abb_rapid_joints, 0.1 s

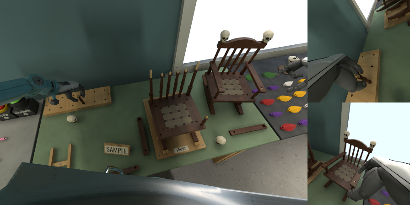R joints 42 55 -19 65 89 -72 -15, 525 -444 1048, -8 42 -91, 98 18 -1, 39, tips 15 9 124, 15 84 125, 6 44 75. L joints 53 59 -84 59 123 -24 -54, 495 450 841, 0 0 -100, -91 42 0, 22, tips 15 -29 124, 24 -65 126, 7 -65 125. Torso joints 415. Base. Camera 106 8 1459, 55 6 -84, 12 -99 0
T_ROB_R: MoveAbsJ [41.5,55.4,-18.8,65.2,89.2,-71.6,-15.3], vmax, fine, tool0;
T_ROB_R: g_MoveTo 39.4;
T_ROB_R: Set_thumb [15.1,9.5,124.3];
T_ROB_R: Set_index [15.3,83.9,125.4];
T_ROB_R: Set_middle [6.2,43.7,74.7];
T_ROB_L: MoveAbsJ [52.9,58.5,-84.4,59.4,123.0,-24.4,-53.7], vmax, fine, tool0;
T_ROB_L: g_MoveTo 21.5;
T_ROB_L: Set_thumb [14.7,-28.6,124.4];
T_ROB_L: Set_index [23.8,-65.1,125.7];
T_ROB_L: Set_middle [6.5,-65.2,125.2];
Set_torso [414.9];
Set_base [0.0,0.0,0.0];

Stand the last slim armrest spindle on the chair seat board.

T_ROB_R: g_MoveTo 39.5;
T_ROB_R: Set_thumb [15.1,9.3,124.3];
T_ROB_R: Set_index [15.2,83.1,125.5];
T_ROB_R: Set_middle [6.2,43.8,74.8];
T_ROB_L: g_MoveTo 11.7;
T_ROB_L: Set_thumb [14.7,-32.9,124.4];
T_ROB_L: Set_index [23.8,-59.1,125.7];
T_ROB_L: Set_middle [6.5,-61.0,125.1];
Set_base [-0.1,0.2,0.0];
